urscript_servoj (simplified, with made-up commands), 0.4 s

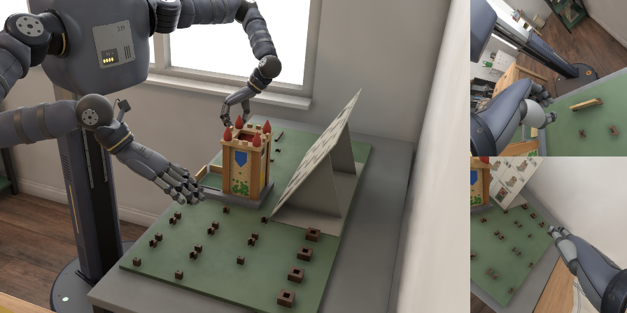R joints 49 58 -49 110 65 -65 13, 541 -239 215, 0 1 -100, 86 50 1, 29, tips 56 104 74, 27 143 97, 4 154 102, -17 145 98, -40 123 86. L joints 69 80 -94 115 114 -76 -125, 308 308 124, 12 -16 -98, 84 55 2, 16, tips 15 -31 124, 21 -62 125, 4 -62 125, -12 -63 122, -28 -65 109. Torso joints 764. Base. Camera 1214 -785 784, -56 68 -48, 76 65 2
right: servoj([0.8633, 1.0207, -0.8505, 1.9232, 1.1297, -1.1317, 0.2334])
right: rq_move(177)
right: set_thumb([0.056, 0.104, 0.074])
right: set_index([0.027, 0.143, 0.097])
right: set_middle([0.004, 0.154, 0.102])
right: set_ring([-0.017, 0.145, 0.098])
right: set_little([-0.040, 0.123, 0.086])
left: servoj([1.1997, 1.3966, -1.6436, 2.0141, 1.9924, -1.3202, -2.1801])
left: rq_move(211)
left: set_thumb([0.015, -0.031, 0.124])
left: set_index([0.021, -0.062, 0.125])
left: set_middle([0.004, -0.062, 0.125])
left: set_ring([-0.012, -0.063, 0.122])
left: set_little([-0.028, -0.065, 0.109])
set_torso([0.764])
set_base([0.000, 0.000, 0.0000])

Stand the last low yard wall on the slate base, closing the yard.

right: servoj([0.8638, 1.0207, -0.8504, 1.9230, 1.1307, -1.1323, 0.2331])
right: rq_move(176)
right: set_middle([0.004, 0.153, 0.102])
right: set_ring([-0.017, 0.144, 0.098])
right: set_little([-0.040, 0.122, 0.086])
left: servoj([1.1723, 1.3661, -1.6898, 1.9074, 1.9140, -1.4569, -2.5010])
left: set_ring([-0.012, -0.062, 0.122])
